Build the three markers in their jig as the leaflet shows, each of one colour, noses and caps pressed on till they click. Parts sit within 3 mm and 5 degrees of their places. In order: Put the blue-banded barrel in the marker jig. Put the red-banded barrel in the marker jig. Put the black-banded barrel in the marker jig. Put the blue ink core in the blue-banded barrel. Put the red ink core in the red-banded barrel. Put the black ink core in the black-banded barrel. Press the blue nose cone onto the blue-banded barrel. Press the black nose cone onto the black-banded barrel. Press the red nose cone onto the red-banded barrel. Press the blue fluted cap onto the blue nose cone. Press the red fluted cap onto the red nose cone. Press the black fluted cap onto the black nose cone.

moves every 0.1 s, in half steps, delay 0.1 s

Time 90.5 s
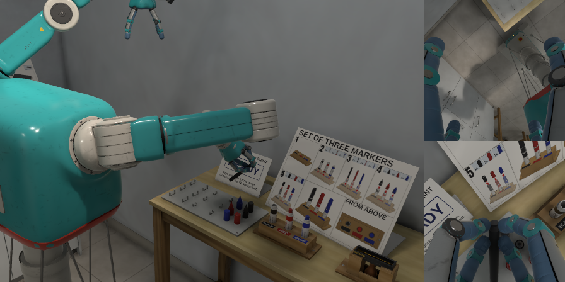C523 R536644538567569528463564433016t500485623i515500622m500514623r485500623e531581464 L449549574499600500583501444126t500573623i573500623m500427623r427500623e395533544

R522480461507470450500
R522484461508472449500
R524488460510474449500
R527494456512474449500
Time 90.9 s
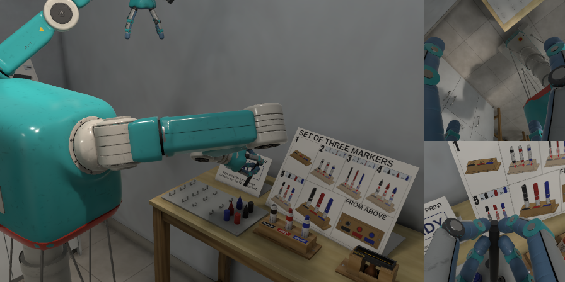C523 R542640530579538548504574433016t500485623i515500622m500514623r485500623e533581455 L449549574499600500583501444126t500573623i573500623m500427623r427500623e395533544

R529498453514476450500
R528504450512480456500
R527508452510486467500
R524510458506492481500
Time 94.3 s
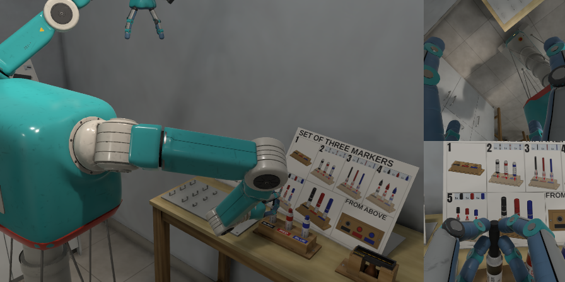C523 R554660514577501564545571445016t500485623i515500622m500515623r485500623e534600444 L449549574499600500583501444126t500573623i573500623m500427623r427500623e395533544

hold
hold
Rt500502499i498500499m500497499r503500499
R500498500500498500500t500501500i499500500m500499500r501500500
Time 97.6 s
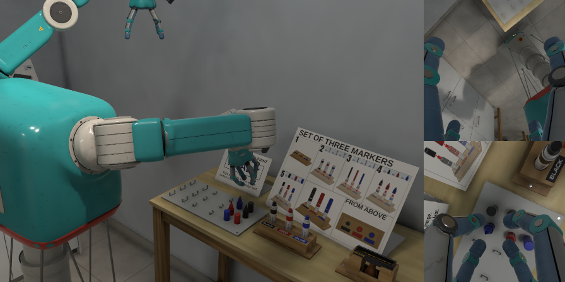C523 R535657538530595505415530457032t500477623i522500623m500523623r477500623e530586466 L449549574499600500583501444126t500573623i573500623m500427623r427500623e395532544

R489530528502540535500
R489534524501536529500
R490538519500526520500
R492536513500516510500
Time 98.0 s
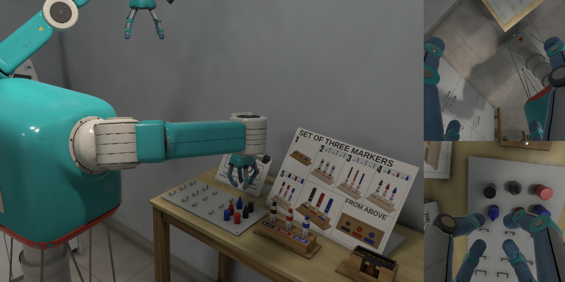C523 R532665544505600500401505484032t500477623i522500623m500523623r477500623e526594473 L449549574499600500583501444126t500573623i573500623m500427623r427500623e395532544

R493532505e491516515
R498520502
R500506500
hold
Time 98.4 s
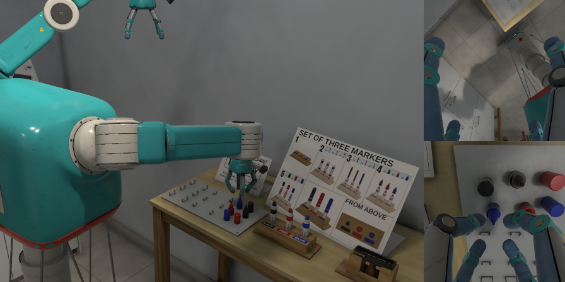C523 R531672546500600500400500491032t500477623i522500623m500523623r477500623e524598477 L449549574499600500583501444126t500573623i573500623m500427623r427500623e395533544

hold
R498510498
R498524498
R498536498500500502500
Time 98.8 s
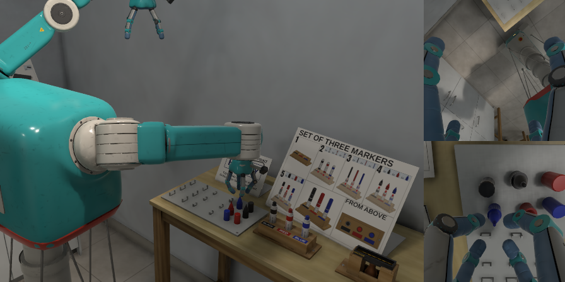C523 R531673546501600500400501491032t500477623i522500623m500523623r477500623e524599477 L449549574499600500583501444126t500573623i573500623m500427623r427500623e395533544

R498542500
R498538500
R498532498
R498522498
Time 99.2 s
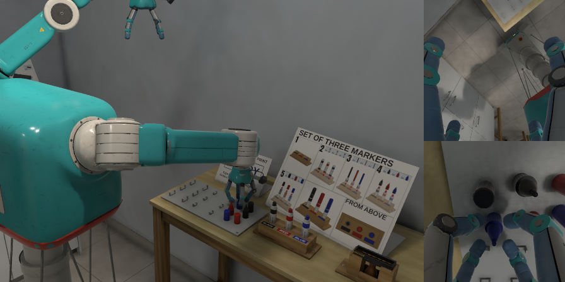C523 R531682546499600500400499491032t500477623i522500623m500523623r477500623e521605478 L449549574499600500583501444126t500573623i573500623m500427623r427500623e395533544

R498514498
hold
hold
R498496500
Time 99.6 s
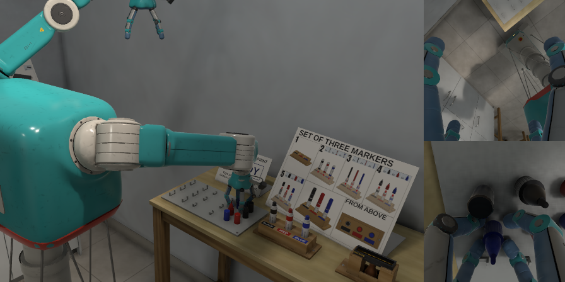C523 R531686546500600500400500491032t500477623i522500623m500523623r477500623e520607479 L449549574499600500583501444126t500573623i573500623m500427623r427500623e395533544

hold
Rt500505500i497500501m500496500r504500500
Rt500506500i496500501m500495500r505500500
Rm500495500r505500500
Rt500506500i494500500m500495500r505500500
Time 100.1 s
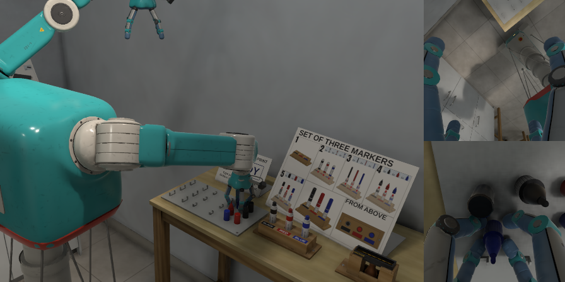C523 R531686546500600500400500491026t500481623i521500623m500520623r479500623e520607479 L449549574499600500583501444126t500573623i573500623m500427623r427500623e395533544

Rt500506500i494500500m500495500r505500500
Rt500506500i494500500m500495500r505500500
Rt500501500i494500500m500499500r506500500
Rt500505497i493500496m500493496r506500497
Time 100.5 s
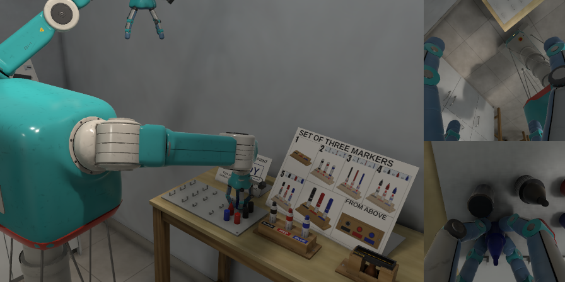C523 R531686546500600500400500491017t500486624i516500624m500517624r484500624e520607479 L449549574499600500583501444126t500573623i573500623m500427623r427500623e395533544

Rt500514492i481500489m500480489r518500490
Rt500521486i471500479m500471480r528500480
R498496498t500523485i469500477m500469478r530500478
R498482498
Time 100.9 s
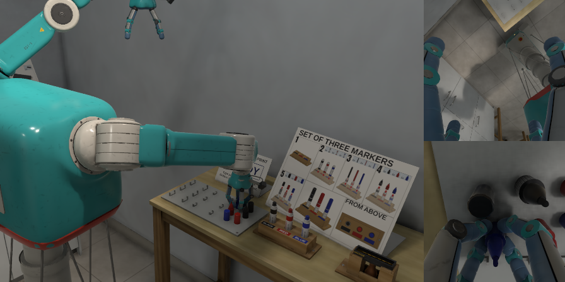C523 R531686546500600500400500491014t500488623i514500623m500515623r486500623e520607479 L449549574499600500583501444126t500573623i573500623m500427623r427500623e395533544

R500464498i470500478
R502446498
R505432495e519458485
R513418484e525448474
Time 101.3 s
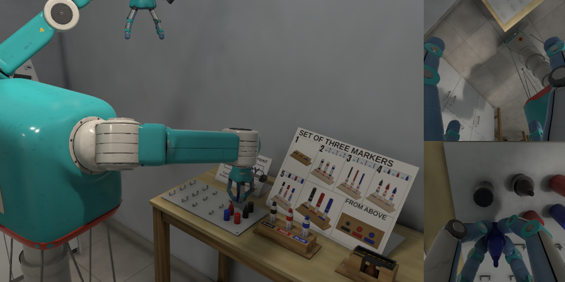C523 R531678546500600500400500491014t500488623i514500623m500515623r486500623e522603477 L449549574499600500583501444126t500573623i573500623m500427623r427500623e395533544

R524412470e530448461
R539422452e530454449
R552434441
R557450433
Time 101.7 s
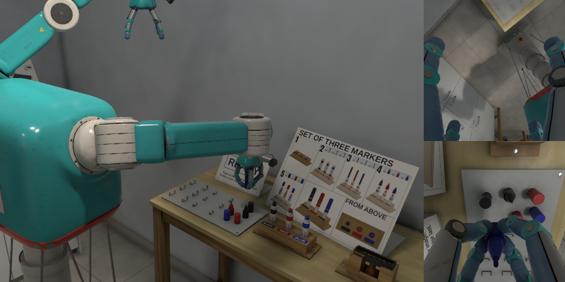C523 R538661538500600500400500491014t500488623i514500623m500515623r486500623e528592469 L449549574499600500583501444126t500573623i573500623m500427623r427500623e395533544

R562464430
R565474427
R565480425
R565488423
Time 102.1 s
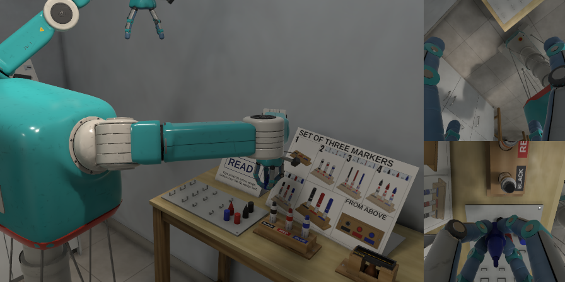C523 R552654523500600500400500491014t500488623i514500623m500515623r486500623e533587455 L449549574499600500583501444126t500573623i573500623m500427623r427500623e395533544

R567494423e508488449
R567500423
R565504425
R555510437
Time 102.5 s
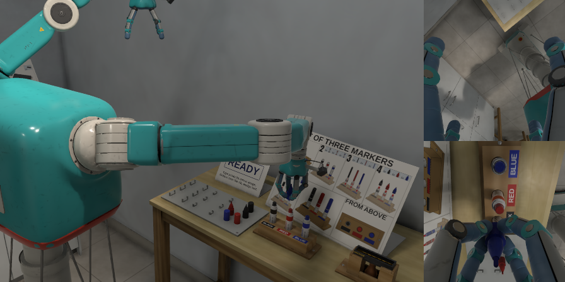C523 R567654506500600500400500491014t500488623i514500623m500515623r486500623e535585444 L449549574499600500583501444126t500573623i573500623m500427623r427500623e395533544

R542512451
R528512469
R518510479
hold
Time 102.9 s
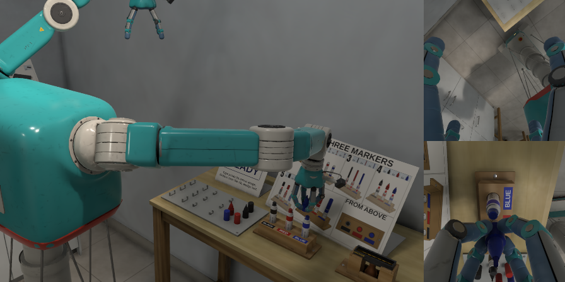C523 R576657497500600500400500491014t500488623i514500623m500515623r486500623e535587439 L449549574499600500583501444126t500573623i573500623m500427623r427500623e395533544

R501500496
hold
hold
R502506500
R506514501498500500500
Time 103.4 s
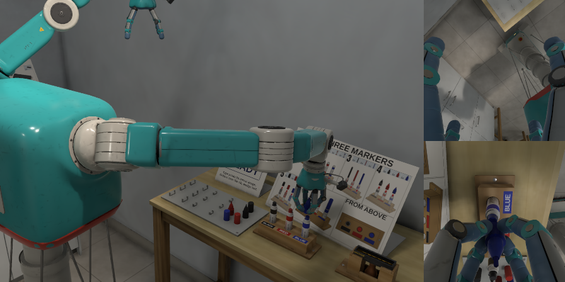C523 R576657497500600500400500491014t500488623i514500623m500515623r486500623e535587438 L449549574499600500583501444126t500573623i573500623m500427623r427500623e395533544

R504518501
R500518498
R498516498
R498510498
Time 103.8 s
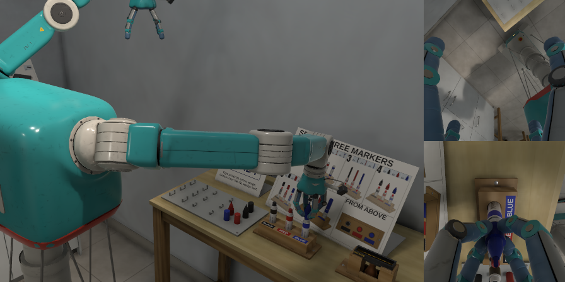C523 R577662497500600499400500491014t500488623i514500623m500515623r486500623e535590440 L449549574499600500583501444126t500573623i573500623m500427623r427500623e395533544

R500508500
R500510500
R498512498
R498512498
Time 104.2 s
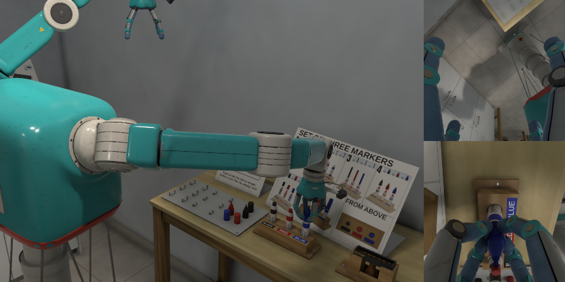C523 R577665497500600499400500491014t500488623i514500623m500515623r486500623e535591441 L449549574499600500583501444126t500573623i573500623m500427623r427500623e395533544

R498514498
R498518498
R498518498
R498516498
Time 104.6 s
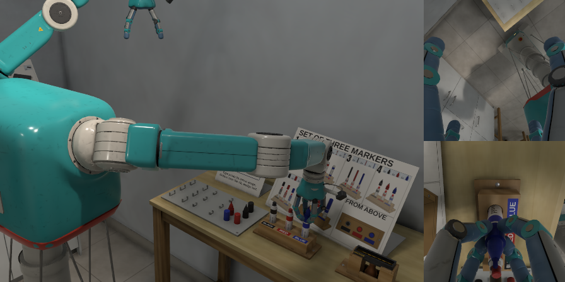C523 R577665497500600500400500491014t500488623i514500623m500515622r487500622e535592441 L449549573500600500583501444126t500573623i573500623m500427623r427500623e395532544

R498506498
R498494498
R498488498
R498482498e501486496
R498484498e500486500
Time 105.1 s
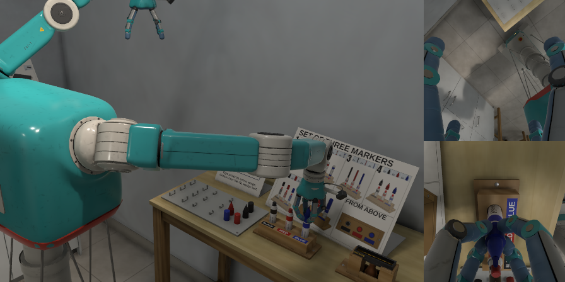C523 R577665497500600499400500491014t500488623i514500623m500515622r486500622e535592441 L450549574499600500583501444126t500573623i573500623m500427623r427500623e395533544

Le500500502
R500496500
hold
hold
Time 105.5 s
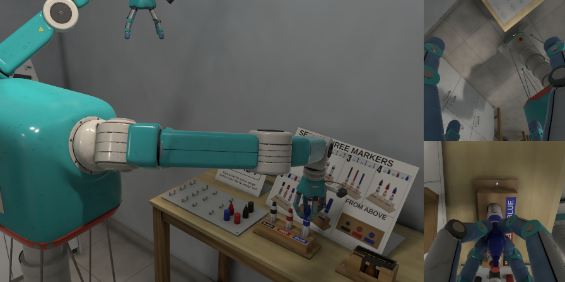C523 R577663497500600499400500491014t500488623i514500623m500515622r486500622e535590441 L449549574499600500583501444126t500573623i573500623m500427623r427500623e395533544

hold
R498500498t500511494i483500491m500484492r516500491
R498506498t500499500i499500500m500499500r501500500
Rt500498500i501500500m500501500r499500500
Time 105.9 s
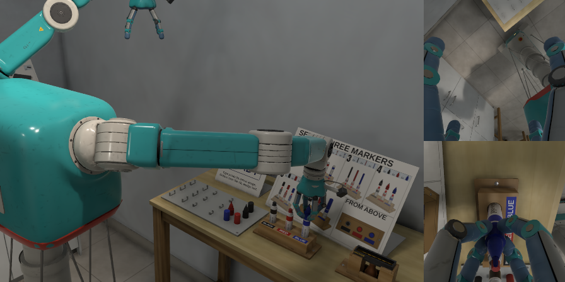C523 R577663497500600499400500491014t500488623i514500623m500515623r486500623e535590441 L449549574499600500583501444126t500573623i573500623m500427623r427500623e395533544

R500502500t500498500i502500500m500502500r498500500
Rt500497499i503500499m500503499r497500499
R498496498t500493499i507500499m500507499r493500499
R498480498t500493500m500507500r493500500
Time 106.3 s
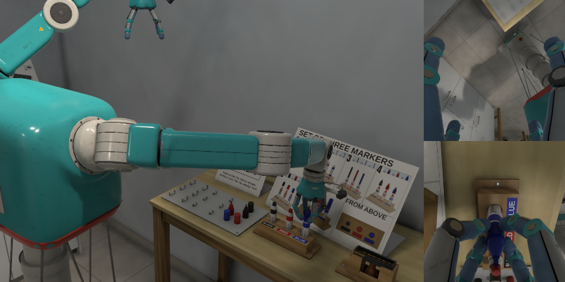C523 R577665497500600499400500491020t500484623i517500623m500518623r483500623e535591442 L449549574499600500583501444126t500573623i573500623m500427623r427500623e395533544

R496462499i505500500m500504500r495500500
R488444508m500501501r498500501
R476436520
R451450542
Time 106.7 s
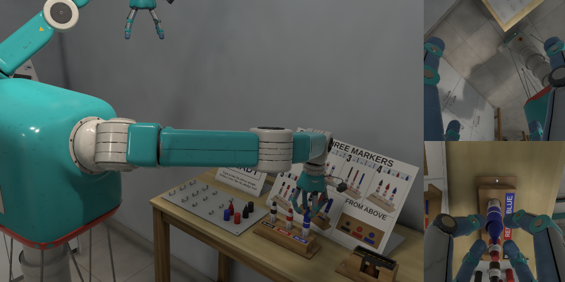C523 R576658498500600499400500491032t500478623i522500623m500523623r478500623e535587440 L449549574499600500583501444126t500573623i573500623m500427623r427500623e395533544

R427476562500498500500
R415500572500494500500e498498532
R413516571502494500500e497504540
R416524570502494500500
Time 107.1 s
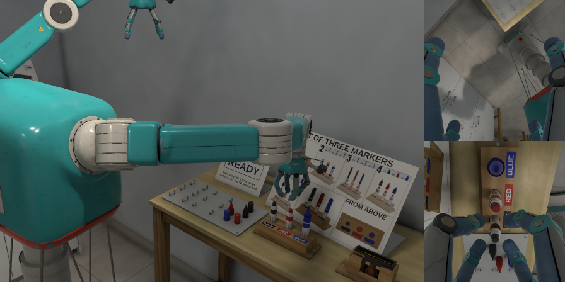C523 R562652510500600499401500489032t500478623i523500623m500523623r477500623e535585444 L449549574499600500583501444126t500573623i573500623m500427623r427500623e395533544

R418532568500494500500
R420540566500494500500
R423548563
R442550546502496500500
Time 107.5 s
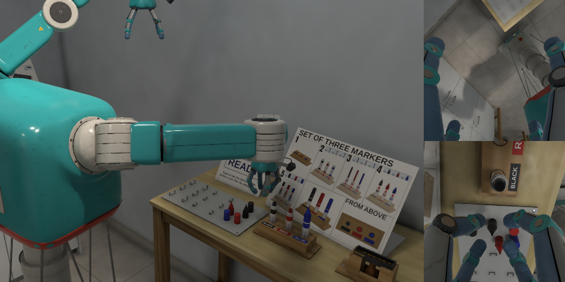C523 R544659525500600500401500485032t500478623i523500623m500523623r477500623e533589455 L449549574499600500583501444126t500573623i573500623m500427623r427500623e395532544

R462548529
R481540513500498500500e492518521
R493530503
R498512500
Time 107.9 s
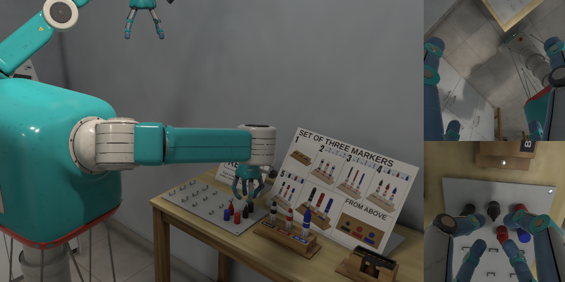C523 R535670532500600500402500483032t500478623i523500623m500523623r477500623e531595463 L449549574499600500583501444126t500573623i573500623m500427623r427500623e395533544

hold
hold
R500510498
R500524500
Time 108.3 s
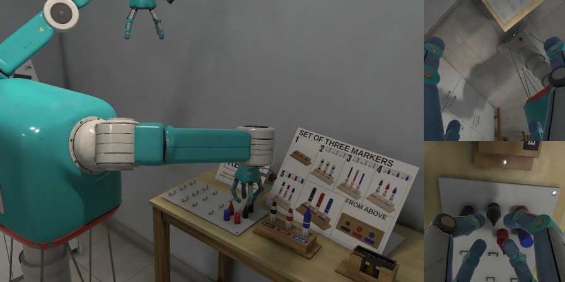C523 R535672532500600500402500482032t500478623i523500623m500523623r477500623e530596464 L449549574499600500583501444126t500573623i573500623m500427623r427500623e395533544

R498536500
R498540498
R498538498
R498530498
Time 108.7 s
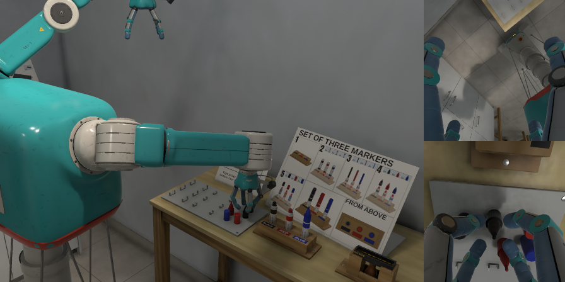C523 R535680533500600500402500483032t500478623i523500623m500523623r477500623e529601465 L449549574499600500583501444126t500573623i573500623m500427623r427500623e395533544

R498522498
R500514500
hold
R498500498
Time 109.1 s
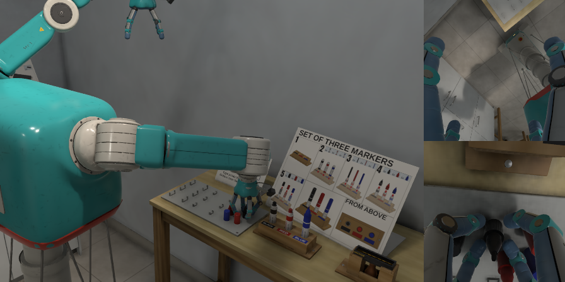C523 R535686533500600500402500482032t500478623i523500623m500523623r477500623e528604466 L449549574499600500583501444126t500573623i573500623m500427623r427500623e395533544

hold
hold
Rt500504500i497500500m500495500r505500500
Rt500505500i496500500m500494500
Ri496500500r506500500
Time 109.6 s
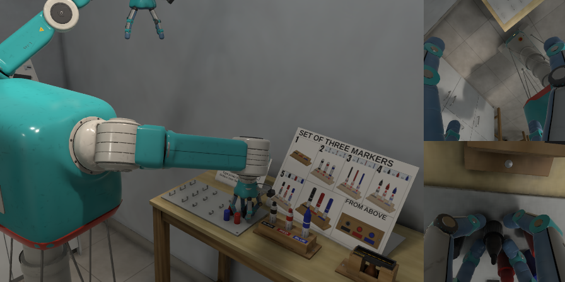C523 R535686533500600500402500482028t500479623i522500623m500521624r479500623e528604466 L449549574499600500583501444126t500573623i573500623m500427623r427500623e395533544

Rt500505500i496500500m500494499r506500499
Rt500505500i496500500m500494499r506500499
Rt500505500i496500500m500494500r505500500
Rt500499500i495500500m500500499r501500500
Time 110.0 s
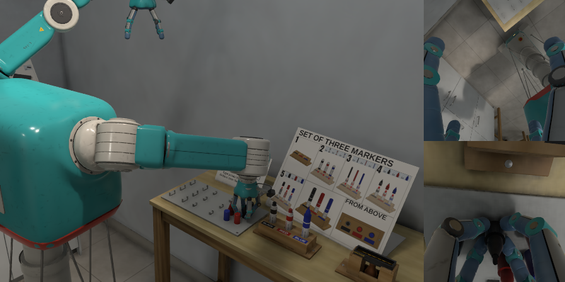C523 R535686533500600500402500482018t500484623i517500623m500516623r485500623e528604466 L449549574499600500583501444126t500573623i573500623m500427623r427500623e395533544

Rt500502499i499500499m500498499r501500499
Rt500510495i488500494m500486493r513500493
Rt500519490i477500486m500475485r524500485
R498494500t500520488i474500483m500472482r527500482
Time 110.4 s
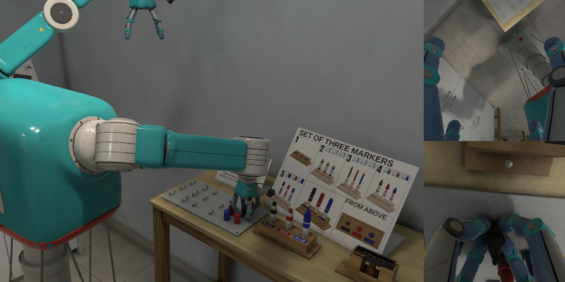C523 R535686533500600500402500482016t500485623i515500623m500514623r486500623e528604466 L449549574499600500583501444126t500573623i573500623m500427623r427500623e395533544

R498482500i475500484
R500468500r525500483
R500450498
R503436496t500518489
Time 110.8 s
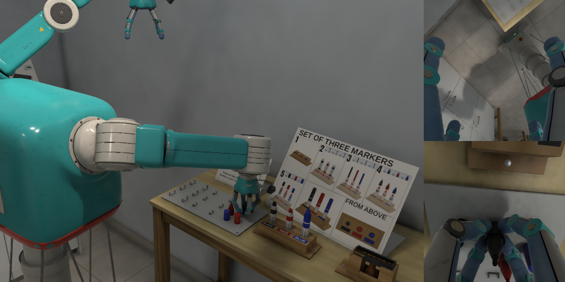C523 R535682533500600500402500482014t500486623i515500622m500514623r487500622e529603465 L449549574499600500583501444126t500573623i573500623m500427623r427500623e395533544

R508420491e514452482
R513412486500502500500e515448476
R525416476500506500500e514454468
R537428464500508500500e514460460
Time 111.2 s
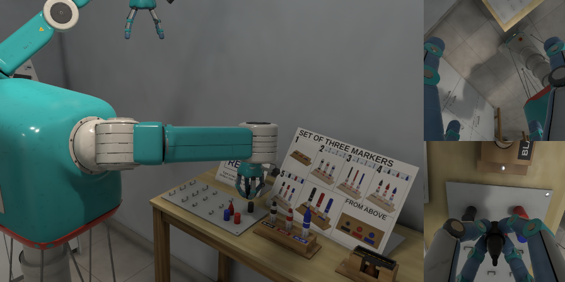C523 R537665530501600500401501484014t500486623i515500622m500514623r487500622e531593461 L449549574499600500583501444126t500573623i573500623m500427623r427500623e395533544

R552446453500510502500
R559468446500510502500
R554488449500506500500
R543500457
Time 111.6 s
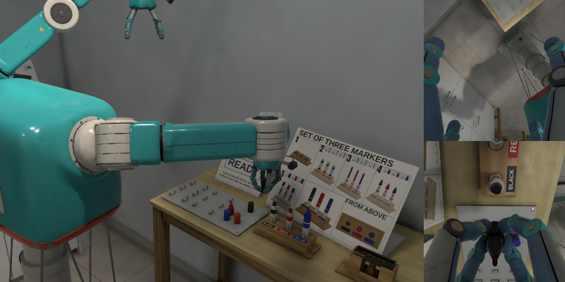C523 R549655520500600500400500490014t500486623i515500622m500514623r487500622e534587452 L449549574499600500583501444126t500573623i573500623m500427623r427500623e395533544

R530504471500502500500
R518504481
R508504489
R503500496
